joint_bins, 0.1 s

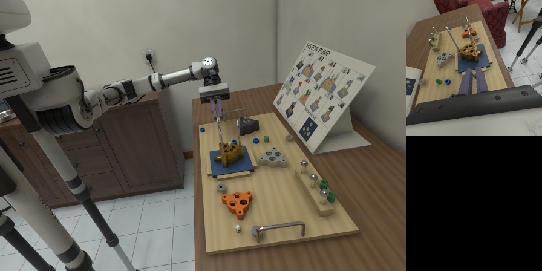R joints -67 77 85 94 46 91 83, 676 12 130, -32 -77 -55, -92 39 0, 10. Torso joints 601. Base. Camera 377 -665 504, 27 81 -52, 90 -41 -17

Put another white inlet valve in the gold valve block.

136 128 127 133 127 123 124 17 128 128 128 128
